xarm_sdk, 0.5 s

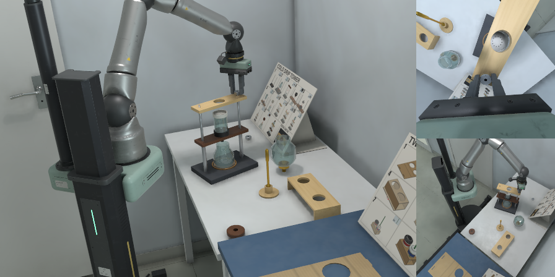R 472 -241 306, 0 0 -100, 12 99 0, 26. Base. Camera -1237 -926 954, 82 40 -41, 40 -91 -9
arm.set_servo_cartesian([472.4, -241.4, 306.0, 179.9, 0.2, 173.0])
arm.set_gripper_position(201)
base.move(0.0, 0.0, 0.0)

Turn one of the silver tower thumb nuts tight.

arm.set_servo_cartesian([471.7, -241.6, 305.4, 179.9, 0.2, 173.4])
arm.set_gripper_position(294)
